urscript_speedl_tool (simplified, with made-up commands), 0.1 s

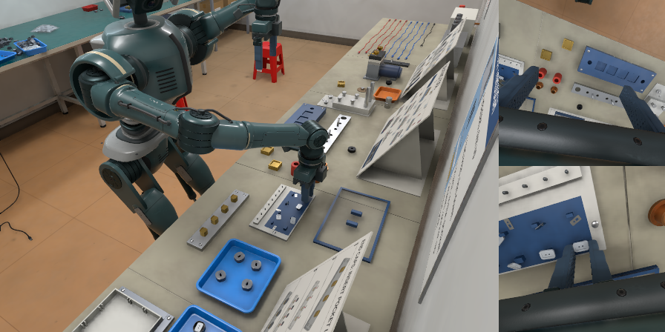R 146 698 777, 0 100 0, 55 0 84, 20. L 39 403 1092, 0 100 0, 39 0 92, 110. Base. Camera 725, -2 60 80, 100 3 0

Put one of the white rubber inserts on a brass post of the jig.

right: speedl(in_tool([0.000, 0.000, -0.030, 0.00, 0.00, 0.00]), a=5)
right: rq_move(211)
left: speedl(in_tool([0.000, 0.000, 0.000, 0.00, 0.00, 0.00]), a=5)
left: rq_move(0)
set_base([0.000, 0.000, 0.00])
